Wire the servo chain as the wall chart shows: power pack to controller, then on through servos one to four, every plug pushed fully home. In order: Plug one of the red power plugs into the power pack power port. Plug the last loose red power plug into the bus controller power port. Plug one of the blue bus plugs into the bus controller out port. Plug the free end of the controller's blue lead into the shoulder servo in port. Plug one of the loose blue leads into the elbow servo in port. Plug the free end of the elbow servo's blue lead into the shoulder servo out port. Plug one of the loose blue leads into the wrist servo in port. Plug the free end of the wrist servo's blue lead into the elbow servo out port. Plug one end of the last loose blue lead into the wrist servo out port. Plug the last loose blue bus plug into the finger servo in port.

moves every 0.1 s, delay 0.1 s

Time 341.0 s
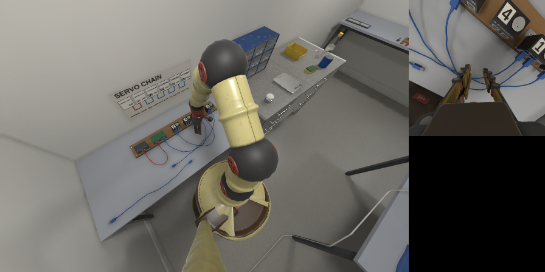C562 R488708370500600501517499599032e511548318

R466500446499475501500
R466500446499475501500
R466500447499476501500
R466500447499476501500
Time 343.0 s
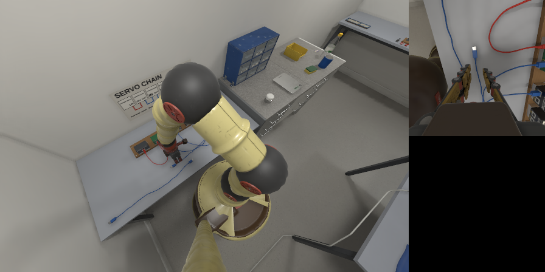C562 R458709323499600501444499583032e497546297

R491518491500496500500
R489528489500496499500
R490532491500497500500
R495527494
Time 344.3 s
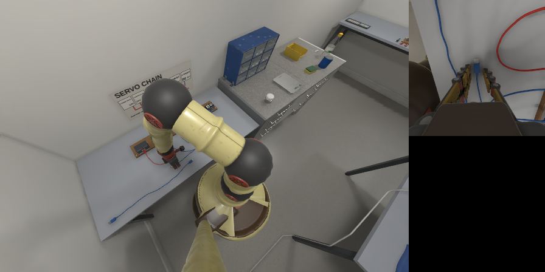C562 R453726318500600501440500580032e484557301

hold
hold
hold
hold
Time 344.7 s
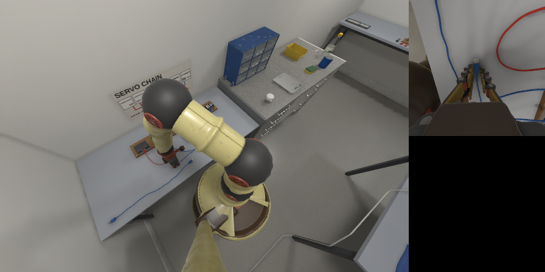C562 R453725318500600501440499580015e484557301

hold
hold
R501497500
R502489500500505500500
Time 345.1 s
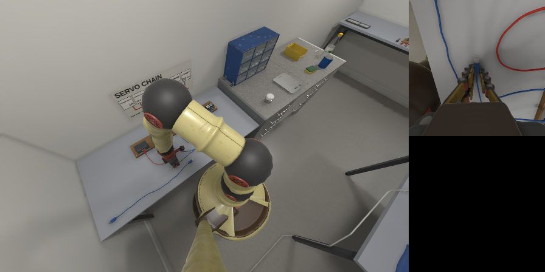C562 R453725318500600501440499580014e484557301

R502479502500512500500
R505469510500521500500
R509466520499529500500
R514473534499534500500
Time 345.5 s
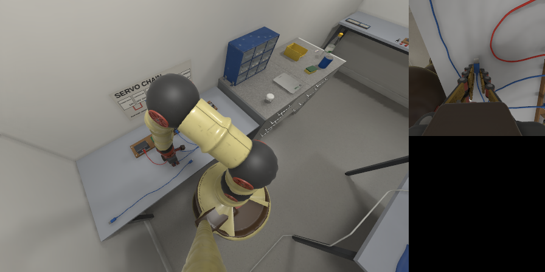C562 R454718320500600501455499589014e490552299

R518483546500537499500
R520489552500537499500
R520491553501537499500
R520491554501538499500
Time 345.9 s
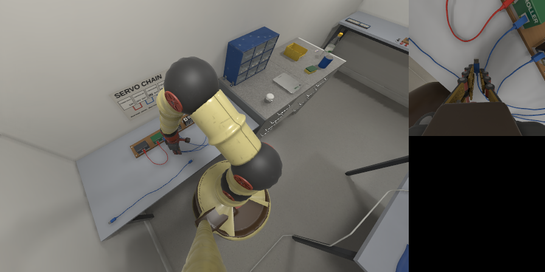C562 R460709338499600499505501600014e498548306

R521492552501538499500
R517498548501536499500
R510506543501532499500
R499514534501526499500
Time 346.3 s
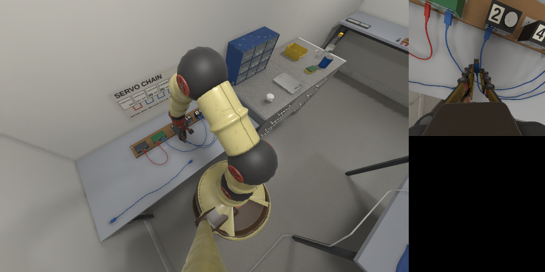C562 R467707362499600499562501579014e502551318

R490519525501519499500
R489514517501510500500
R492504511
R496498506
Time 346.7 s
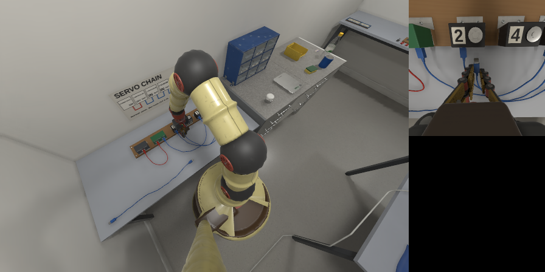C562 R465714371501600499578500562014e498556324

hold
R501499500
hold
hold
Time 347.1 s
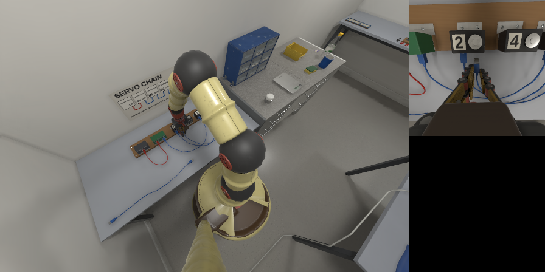C562 R463714373500600500578500562014e497557325

R499499503501501500500
R496500506
R495499507
R497499506
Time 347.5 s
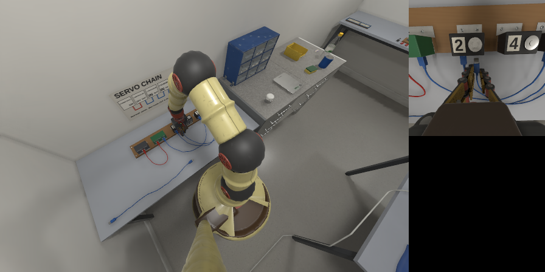C562 R462714375500600500579500562014e496558326

R497498505
R497498505
R497498506
R496497508
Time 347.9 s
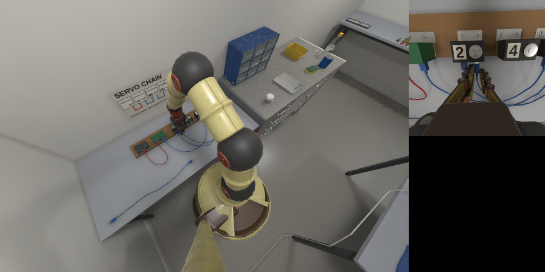C562 R460714376500600500579500561014e496559327

R494496509
R493495510
R494495510
R496495506
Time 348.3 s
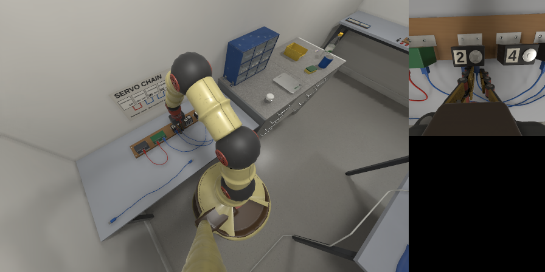C562 R458714379501600499579500562014e494560329

R499497503
R501498500
R502499499
hold
